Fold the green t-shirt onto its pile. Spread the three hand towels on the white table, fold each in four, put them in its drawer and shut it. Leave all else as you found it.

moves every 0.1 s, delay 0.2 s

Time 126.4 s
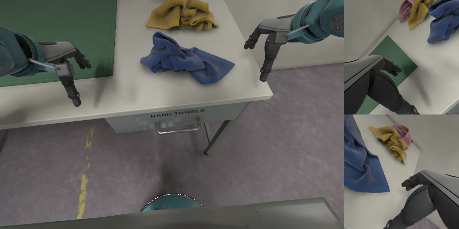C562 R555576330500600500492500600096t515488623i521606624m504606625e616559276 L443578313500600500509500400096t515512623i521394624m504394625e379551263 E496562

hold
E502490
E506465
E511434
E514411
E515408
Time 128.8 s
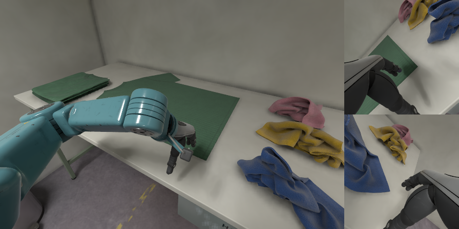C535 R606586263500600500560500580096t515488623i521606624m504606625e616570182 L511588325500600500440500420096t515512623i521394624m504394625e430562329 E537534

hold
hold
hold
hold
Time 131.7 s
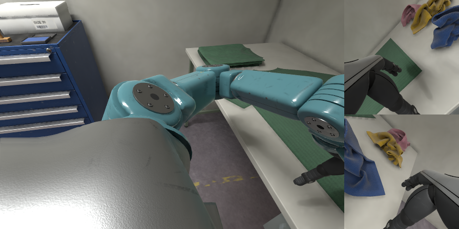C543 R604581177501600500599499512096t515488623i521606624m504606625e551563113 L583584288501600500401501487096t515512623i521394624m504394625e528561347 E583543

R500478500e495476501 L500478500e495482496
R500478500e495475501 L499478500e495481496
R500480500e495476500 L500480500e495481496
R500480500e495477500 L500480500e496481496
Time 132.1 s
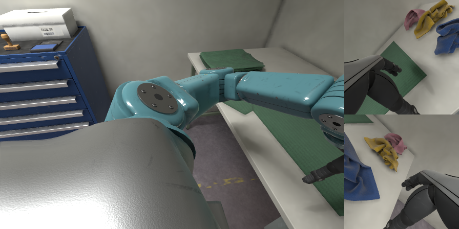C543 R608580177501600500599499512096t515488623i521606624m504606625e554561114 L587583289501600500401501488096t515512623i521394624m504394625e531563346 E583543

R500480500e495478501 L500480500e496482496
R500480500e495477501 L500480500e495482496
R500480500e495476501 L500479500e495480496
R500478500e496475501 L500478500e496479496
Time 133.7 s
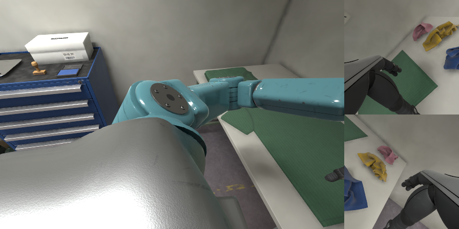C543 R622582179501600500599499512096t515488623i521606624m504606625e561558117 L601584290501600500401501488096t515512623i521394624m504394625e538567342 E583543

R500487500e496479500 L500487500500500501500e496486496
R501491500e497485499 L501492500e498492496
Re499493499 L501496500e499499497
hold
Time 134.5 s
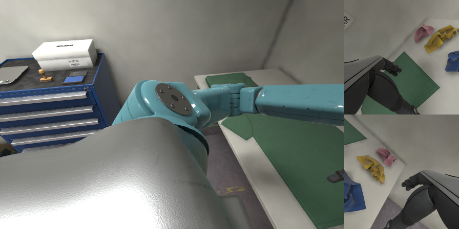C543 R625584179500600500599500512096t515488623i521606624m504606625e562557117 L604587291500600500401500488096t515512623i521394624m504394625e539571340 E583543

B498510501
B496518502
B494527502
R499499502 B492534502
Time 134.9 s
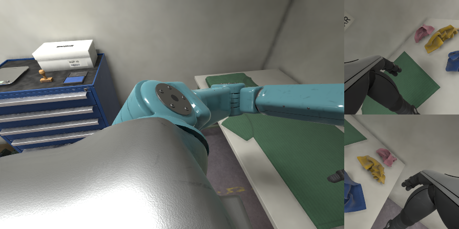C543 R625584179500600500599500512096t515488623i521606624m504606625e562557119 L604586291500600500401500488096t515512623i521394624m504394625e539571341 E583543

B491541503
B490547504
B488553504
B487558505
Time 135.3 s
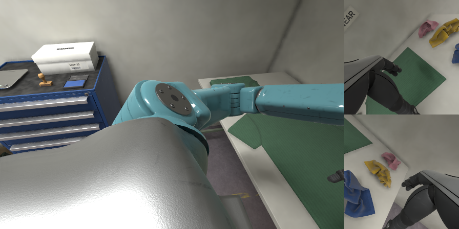C543 R625584179500600500599500512096t515488623i521606624m504606625e562557120 L604586291500600500401500488096t515512623i521394624m504394625e538571342 E583543

B486562505
B486565505
B485567505
B485567505
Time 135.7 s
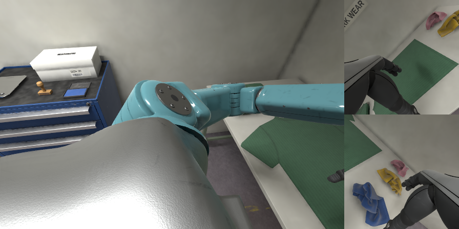C543 R625584179500600500599500512096t515488623i521606624m504606625e562557117 L604586291500600500401500488096t515512623i521394624m504394625e539571340 E583543

B485567505
B485567506
B485565506
B486562505
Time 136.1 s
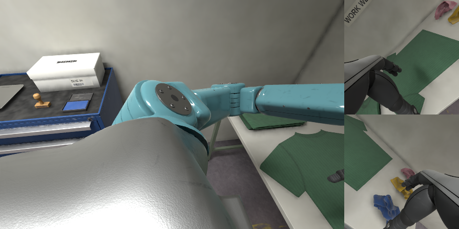C543 R625584179500600500599500512096t515488623i521606624m504606625e562557117 L604586291500600500401500488096t515512623i521394624m504394625e539571340 E583543

B487558504
B488553504
B490547504
B491541503
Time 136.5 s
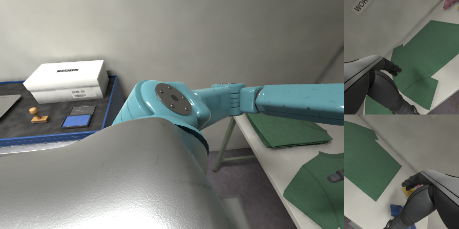C543 R625584179500600500599500512096t515488623i521606624m504606625e562557117 L604586291500600500401500488096t515512623i521394624m504394625e539571339 E583543

B492534503
B494526502
B496519501
B498511501
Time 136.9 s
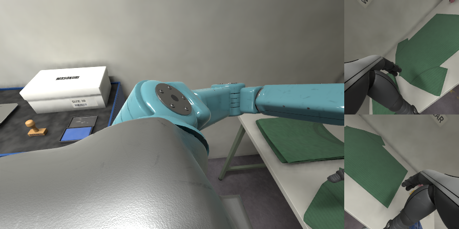C543 R625584179500600500599500512096t515488623i521606624m504606625e562557117 L604586291500600500401500488096t515512623i521394624m504394625e539571339 E583543

hold
hold
hold
hold
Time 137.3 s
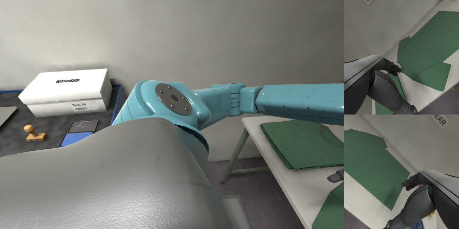C543 R625584179500600500599500512096t515488623i521606624m504606625e562557117 L604586291500600500401500488096t515512623i521394624m504394625e539571339 E583543

hold
hold
hold
E499500
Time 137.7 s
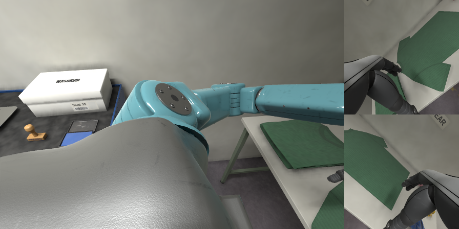C543 R625584179500600500599500512096t515488623i521606624m504606625e562557117 L604586291500600500401500488096t515512623i521394624m504394625e539571339 E583543

E489500
E467501
E437502
E406503
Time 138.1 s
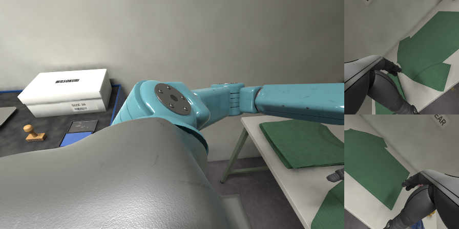C543 R626584181500600500599500513096t515488623i521606624m504606625e563557118 L603586292500600500401500487096t515512623i521394624m504394625e538571340 E583543

E379504
E359505
E347506
E344506
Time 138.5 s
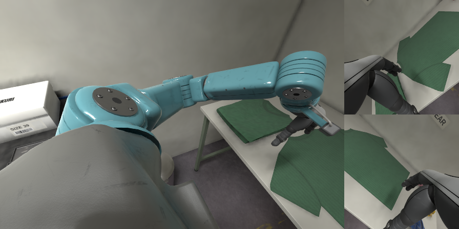C544 R634584227500600500589500546096t515488623i521606624m504606625e597557147 L575586323500600500412500453096t515512623i521394624m504394625e497570346 E562544

E351505
E367504
E392503
E422503
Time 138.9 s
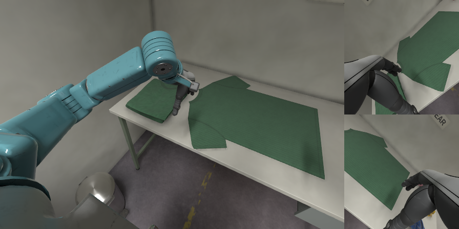C545 R606583310500600500541500591096t515488623i521606624m504606625e626556225 L499585349500600500460500409096t515512623i521394624m504394625e424570319 E524545

hold
hold
hold
hold
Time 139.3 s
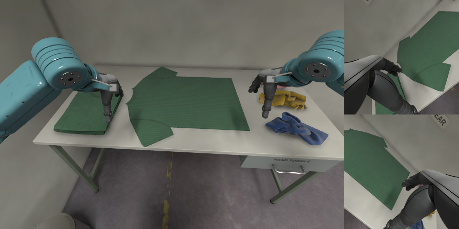C546 R565583345500600500502500600096t515488623i521606624m504606625e618556274 L452585340500600500498500400096t515512623i521394624m504394625e394569283 E501546

hold
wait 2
R500501500 L500501500
R500504500e501503500 L500504500e502507500
R500511500e501508501 L500511500e503516501
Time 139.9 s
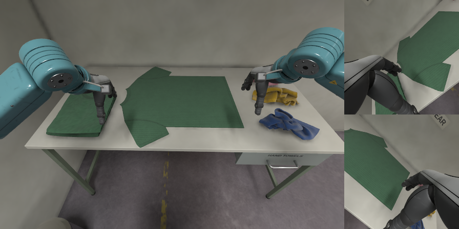C546 R563583346500600500500500600096t515488623i521606624m504606625e617556276 L449585339500600500500500400096t515512623i521394624m504394625e393569281 E500546

R500518501e502515502 L500518501e504525503
R500523501e502521503 L500523501e504530503
R500527501e502524502 L500527501e503532502
R500528500e502524502 L500528500e502531501
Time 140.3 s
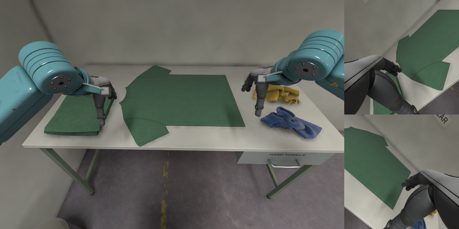C546 R563584345500600500500500600096t515488623i521606624m504606625e617554275 L449586338500600500500500400096t515512623i521394624m504394625e394570280 E500546

R500525500499500500500e502522502 L500525500e502529502
R500522500e502521503 L500522500e502526504
R500521500e502521503 L500521500499500500500e502526505
R500521500e502522503 L500521500e502526505
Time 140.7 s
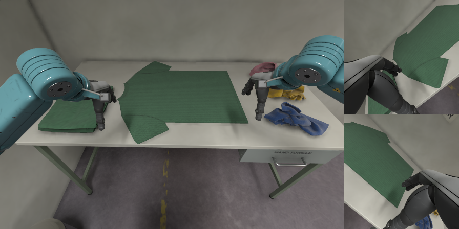C546 R563585343500600499500501600096t515488623i521606624m504606625e618554274 L449587335500600500500500400096t515512623i521394624m504394625e395574277 E500546

R500521500e502522503 L500522500e502526504
R500521500e502522503 L500522500e501526504
R500521500e502522503 L500521500e501526504
R500521500e502521503 L500520500e502526504
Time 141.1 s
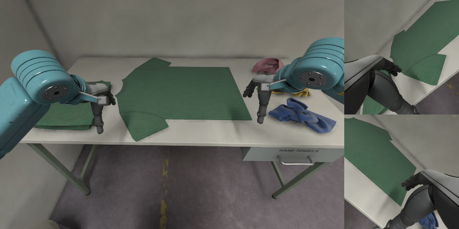C546 R563585340500600499500501600096t515488623i521606624m504606625e619555272 L449587332500600499500499400096t515512623i521394624m504394625e396577276 E500546

R500520500e503520503 L500519500e502525504
R500518500e503519503 L500518500e502525505
R500513499501500500500e503519504 L500514500501500500500e503523507
R500507499e502514504 L500508499e504518507
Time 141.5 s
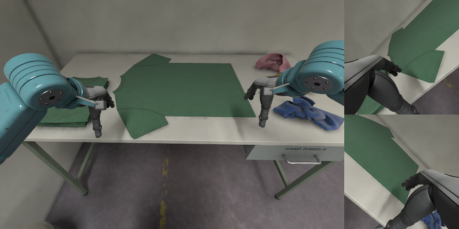C546 R563585336500600499500501600096t515488623i521606624m504606625e620556270 L449587329500600499500499400096t515512623i521394624m504394625e396579275 E500546

L500502499
hold
hold
hold
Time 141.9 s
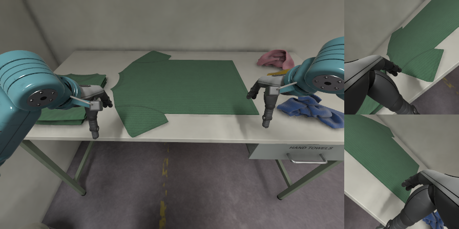C546 R563582333500600500500500600096t515488623i521606624m504606625e621555268 L449584326500600500500500400096t515512623i521394624m504394625e398580274 E500546

hold
R504506507t500501500 L502505504t500499500e498497500
R508511515t500507502i500496501m500497500 L505511508t500493502i500504501m500502500e496494500
R512516522t500501501i500498501m500498500 L507515512t500499501i500502501e499498501
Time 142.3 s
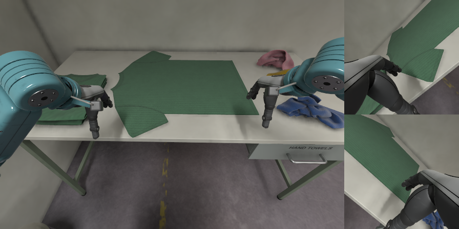C546 R563582334500600500500500600096t515488623i521606624m504606625e621555268 L449584326500600500500500400096t515512623i521394624m504394625e398580274 E500546

R514519526t500505501i500495501m500495500 L508517514t500495501i500505501m500505500
R516521529500501500500t500505500i500494500m500495500 L509519515500501500500t500495500i500506500m500505500
R517522531m500493500 L509521516m500507500
R518523533i500496500 L510522518i500504500
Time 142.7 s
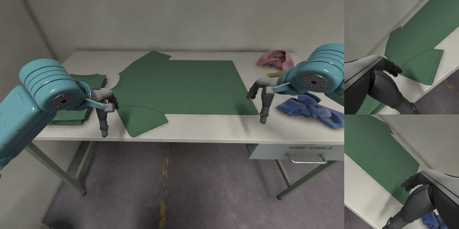C546 R568589343500600500500500600095t515492624i521601626m504602625e620557269 L453591331500600500500500400095t515508624i521399626m504397625e398579275 E500546

R519524534t500504500i500495500m500495500 L511523518t500496500i500505500m500507500
R519524534t500507499i500495500m500495500 L510523518t500493499i500505500
R519524533t500507499i500495500m500493500 L510522518t500506499i500505500m500505500
R517523532t500503500i500495500 L510521517t500509499i500505500m500505500
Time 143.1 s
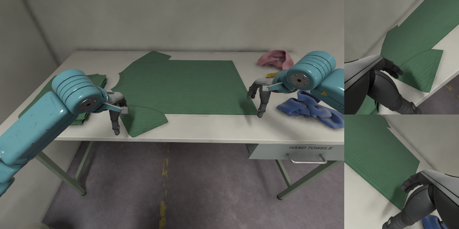C546 R576599357500600499501501600080t515499625i521594625m504596625e616560272 L457600339500600499500499400080t516501625i521406625m504405625e402582276 E500546

R516522531t500504500i500495500m500495500 L510520516i500505500m500505500
R515519528501501500500t500504500i500495500m500495500 L508518514501501500500i500505500m500505500
R513516524t500506500i500495500m500493500 L507516513t500501500i500505500m500507500
R511513520t500504500i500495500m500495500 L506513510i500505500m500505500
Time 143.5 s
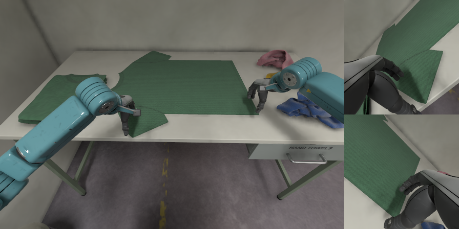C546 R582608369500600499501501600069t515504625i521588625m504589625e610563278 L460608345500600499500499400081t515507624i521412625m504411625e407585277 E500546

R508510515t500504500i500495500m500495500 L505509508500500500500i500505500m500505500
R504506508t500504500i500496500m500496500 L503505504t500495501i500502500m500501500
Rt500504500 L501502501t500486503i500506500m500503500
Ri500498500m500499500 Lt500498500i500502500
